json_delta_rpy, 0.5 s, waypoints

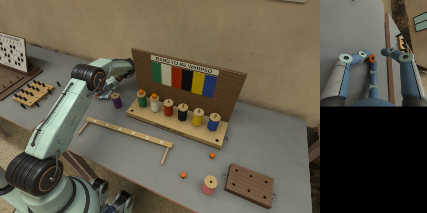R 447 196 26, -71 54 -45, 35 83 44, 29, tips 0 -18 147, 24 14 146, -18 11 147. Base. Camera -62 -487 753, 59 31 -75, 43 -90 -4

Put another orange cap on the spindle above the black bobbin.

{"arm": {"position": {"x": 0.0, "y": 0.0, "z": 0.9}, "rotation": {"roll": -0.1, "pitch": -0.4, "yaw": 0.0}, "grip": 0.09, "thumb": {"thumb_x": 0.0, "thumb_y": 5.4, "thumb_z": -1.9}, "index": {"index_x": 0.1, "index_y": -0.1, "index_z": 0.1}, "middle": {"middle_x": 5.6, "middle_y": -5.5, "middle_z": -1.5}}}
